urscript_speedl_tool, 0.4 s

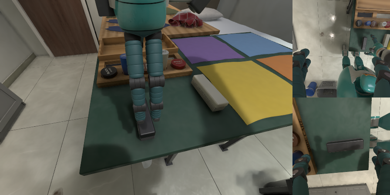R -8 133 163, 0 100 1, 15 1 -99, 126, tips 0 -75 146, 12 74 146, -12 74 147. L -238 -213 168, 0 100 0, 98 0 21, 126, tips 0 75 145, 12 -74 147, -12 -74 147. Base. Head -12 48. Camera 1042, 0 74 67, 100 0 0

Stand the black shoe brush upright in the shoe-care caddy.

speedl(in_tool([-0.008, 0.016, 0.059, 0.01, 0.00, -0.13]), a=5) # right
rq_move(0) # right
set_thumb([0.000, 0.000, 0.000]) # right
set_index([0.000, 0.000, 0.000]) # right
set_middle([0.000, 0.000, 0.000]) # right
speedl(in_tool([0.000, 0.000, 0.000, 0.00, 0.00, 0.00]), a=5) # left
rq_move(0) # left
set_thumb([0.000, 0.000, 0.000]) # left
set_index([0.000, 0.000, 0.000]) # left
set_middle([0.000, 0.000, 0.000]) # left
set_base([0.000, 0.000, 0.000])
set_head([0.00, 0.00])
